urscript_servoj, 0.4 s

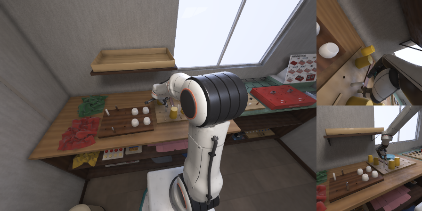R joints -9 12 117 -73 30 47, 654 -12 976, 4 -39 -92, 100 2 3, 21, tips 21 37 177, 22 96 178, 9 62 105, -14 57 94, -31 56 84. Torso joints 521. Base. Head -8 45. Camera 23 145 1590, 70 -10 -70, -14 -99 0
servoj([-0.1485, 0.2089, 2.0461, -1.2664, 0.5226, 0.8127])
rq_move(216)
set_thumb([0.021, 0.037, 0.177])
set_index([0.022, 0.096, 0.178])
set_middle([0.009, 0.062, 0.105])
set_ring([-0.014, 0.057, 0.094])
set_little([-0.031, 0.056, 0.084])
set_torso([0.521])
set_base([0.000, 0.000, 0.0000])
set_head([-0.1414, 0.7796])

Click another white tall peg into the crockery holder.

servoj([-0.1562, 0.2244, 2.0500, -1.3178, 0.5345, 0.8593])
rq_move(217)
set_thumb([0.021, 0.038, 0.177])
set_index([0.021, 0.094, 0.178])
set_ring([-0.014, 0.057, 0.093])
set_base([0.000, 0.000, -0.0005])
